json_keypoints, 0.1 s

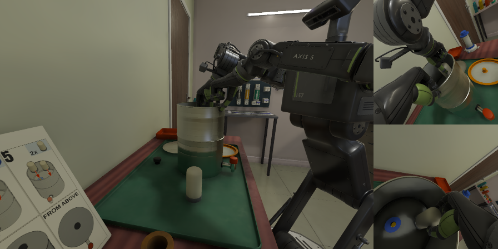R 487 -168 252, 0 0 -100, 32 -95 1, 30, tips 14 15 124, 15 76 126, 6 44 66, -10 40 59, -21 40 54. L 478 -41 281, 10 -24 -97, -37 89 -26, 0, tips 16 -42 123, 17 -53 125, 6 -45 62, -10 -43 56, -22 -42 51. Base. Camera 766 503 359, -28 -93 -23, -96 28 1
{"right": {"points": [486.7, -167.8, 372.3, 479.0, -144.6, 252.1, 495.0, -192.1, 252.4], "thumb": [13.8, 14.7, 124.3], "index": [14.5, 75.9, 125.7], "middle": [6.4, 43.8, 66.2], "ring": [-9.5, 39.9, 59.4], "little": [-21.4, 39.9, 53.6]}, "left": {"points": [466.2, -12.0, 396.6, 474.7, -31.9, 278.1, 482.1, -49.7, 283.3], "thumb": [15.9, -41.7, 123.4], "index": [16.7, -53.5, 124.9], "middle": [6.4, -44.8, 62.3], "ring": [-10.0, -43.3, 56.0], "little": [-21.8, -41.7, 50.9]}, "base": [0.0, 0.0, 0.000]}

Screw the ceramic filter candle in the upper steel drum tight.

{"right": {"points": [486.8, -168.2, 372.1, 474.9, -141.5, 252.0, 499.3, -196.1, 252.3], "thumb": [14.8, 6.7, 124.3], "index": [14.5, 85.9, 125.7], "middle": [6.4, 43.8, 69.2], "ring": [-9.5, 39.9, 61.4], "little": [-21.4, 39.9, 55.6]}, "left": {"points": [466.4, -11.9, 394.4, 474.7, -31.7, 275.9, 482.1, -49.5, 281.1], "thumb": [18.8, -70.3, 109.1], "index": [23.5, -19.8, 103.9], "middle": [6.4, -44.8, 62.2], "ring": [-10.1, -43.5, 55.9], "little": [-21.1, -40.8, 51.5]}, "base": [0.0, -0.1, 0.000]}
